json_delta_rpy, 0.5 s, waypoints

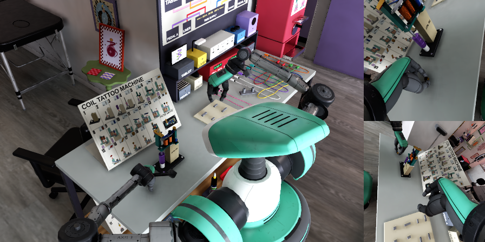R 423 -366 1120, 0 0 -100, 59 81 0, 15, tips 15 26 125, 15 68 125, 6 43 74, -10 40 66, -21 39 59. L 422 40 915, 0 -1 -100, -72 69 -1, 1, tips 16 -35 124, 16 -58 125, 7 -45 63, -10 -43 56, -22 -42 51. Base. Camera -223 566 1950, 51 -56 -65, -74 -67 0

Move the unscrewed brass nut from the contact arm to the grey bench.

{"right": {"position": {"x": 0.2, "y": -0.1, "z": -0.1}, "thumb": {"thumb_x": -0.1, "thumb_y": -0.4, "thumb_z": 0.0}, "index": {"index_x": -0.1, "index_y": 0.4, "index_z": -0.1}, "middle": {"middle_x": -0.1, "middle_y": 0.1, "middle_z": 0.2}, "ring": {"ring_x": 0.0, "ring_y": -0.1, "ring_z": -0.2}, "little": {"little_x": 0.3, "little_y": 0.2, "little_z": -0.6}}, "left": {"position": {"x": 0.1, "y": -0.1, "z": -0.6}, "grip": 0.06, "thumb": {"thumb_x": -0.3, "thumb_y": 3.4, "thumb_z": 0.2}, "index": {"index_x": 0.0, "index_y": -2.7, "index_z": 0.1}, "middle": {"middle_x": 0.0, "middle_y": 0.0, "middle_z": -0.1}, "ring": {"ring_x": -0.2, "ring_y": 0.1, "ring_z": 0.0}, "little": {"little_x": 0.4, "little_y": 0.0, "little_z": 0.1}}, "base": {"forward": 0.1, "left": 0.0, "turn_left": 0.0}}
